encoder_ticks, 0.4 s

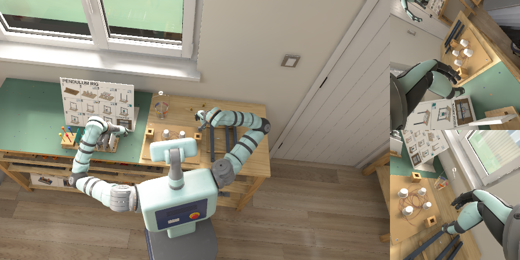R joints 87 80 -19 137 144 -131 115, 382 -202 311, 0 -1 -100, 98 18 0, 50, tips 13 8 105, 20 70 105, 5 71 106. L joints 52 52 -3 114 131 -118 -2, 484 203 184, 25 -3 -97, 2 100 -3, 17, tips 12 -25 104, 20 -54 105, 5 -54 105. Torso joints 165. Base. Camera -348 122 1486, 50 -20 -84, -27 -96 7
3032,2962,1833,3610,3682,559,3352,50,13,8,105,20,70,105,5,71,106,2639,2643,2014,3342,3544,711,2022,17,12,-25,104,20,-54,105,5,-54,105,165,0,0,2048

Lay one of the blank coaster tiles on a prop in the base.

3033,2962,1831,3609,3682,559,3352,50,13,7,105,20,70,105,5,71,106,2545,2643,2095,3220,3662,592,1739,17,12,-25,104,20,-54,105,5,-54,105,165,0,0,2048
